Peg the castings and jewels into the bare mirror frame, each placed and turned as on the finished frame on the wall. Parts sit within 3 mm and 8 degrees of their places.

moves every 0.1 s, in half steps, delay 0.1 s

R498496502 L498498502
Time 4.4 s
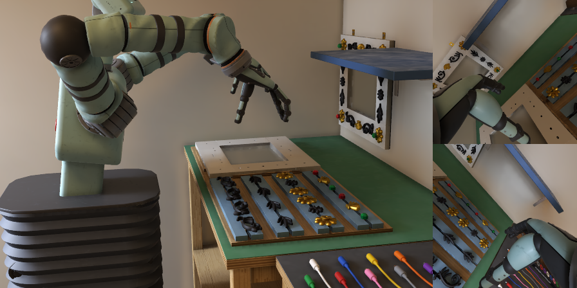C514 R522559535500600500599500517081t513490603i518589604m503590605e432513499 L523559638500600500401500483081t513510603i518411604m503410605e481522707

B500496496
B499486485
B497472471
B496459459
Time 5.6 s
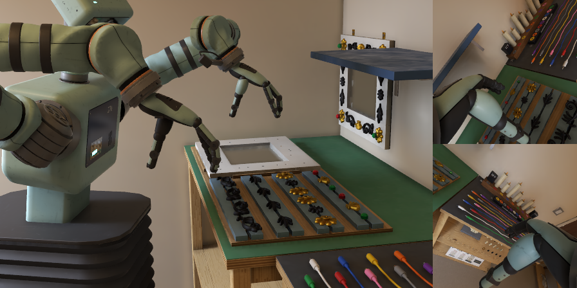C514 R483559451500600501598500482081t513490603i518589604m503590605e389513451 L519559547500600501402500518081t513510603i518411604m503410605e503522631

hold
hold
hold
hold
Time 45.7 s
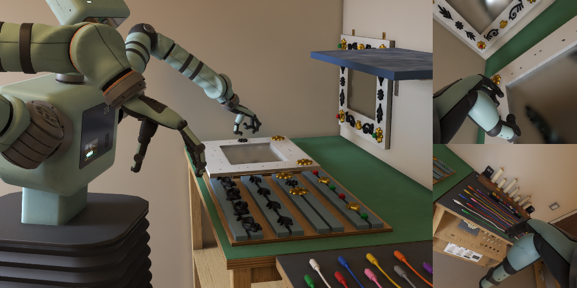C514 R480559447500600500598500479081t513490603i518589604m503590605e384513446 L524608702502600497410501457022t513485590i514437591m505464562e442523686

L525498389500522502500m500500501
L525498389500522502500
L525498389500524500500
L525496389500524500500
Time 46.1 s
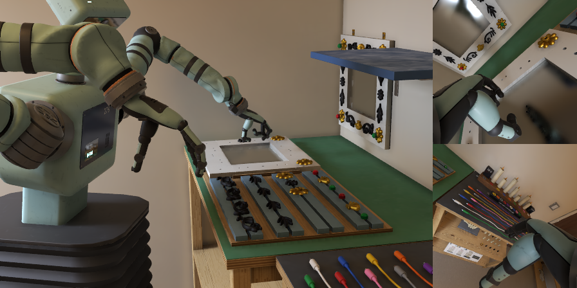C514 R480558448500600500598500479081t513490603i518589604m503590605e384513446 L530608677500600498404500473023t514486590i514436591m505463562e446526687

L527496389500522500500
L527498389500522500500
L524498391500522500500
L524498391500522500500
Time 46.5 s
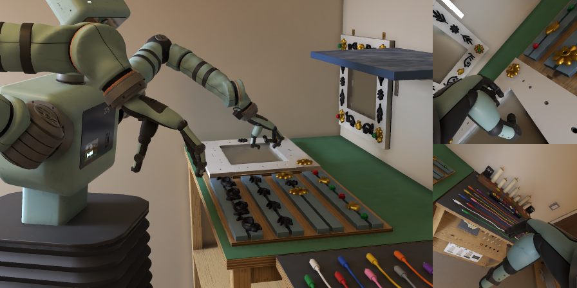C514 R480558448500600500598500479081t513490603i518589604m503590605e384513446 L537608649500600499400500492023t514486590i514436591m505463562e459536687

L527498389500522500500
L527498389500522498500e577544473
L527496389500522498500e576538466
L524498393500522500500e576542458
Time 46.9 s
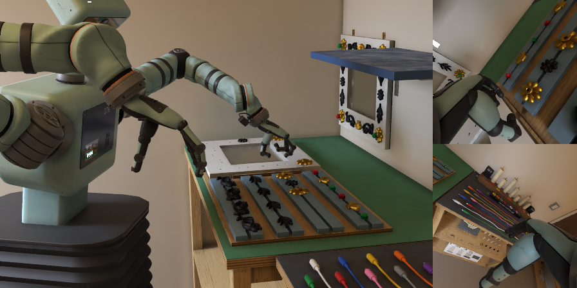C514 R480558448500600500598500479081t513490603i518589604m503590605e384513446 L542608628500600499400500507023t514486590i514436591m505463562e471544684

L520508402500522500500
L519516416500518498500
L510524449500510498500
L502526482
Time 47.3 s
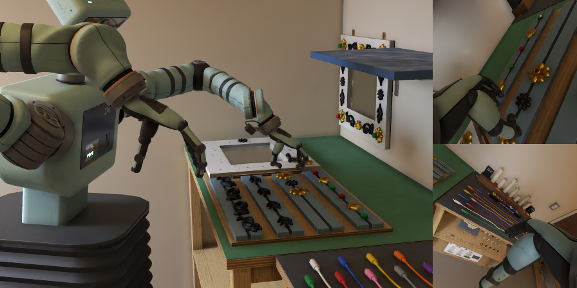C514 R480559447500600500598500479081t513490603i518589604m503590605e383513446 L547611606500600500402500522023t514486590i514436591m505463562e486553674

L498516498
hold
L498498502
hold
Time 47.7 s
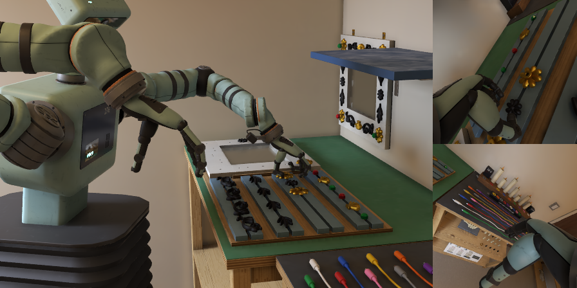C514 R480558448500600500598500479081t513490603i518589604m503590605e383513446 L547615603500600500403500523023t514486590i514436591m505463562e488556672

hold
Le498526502
Le493554503
Le489570502
Le488574498
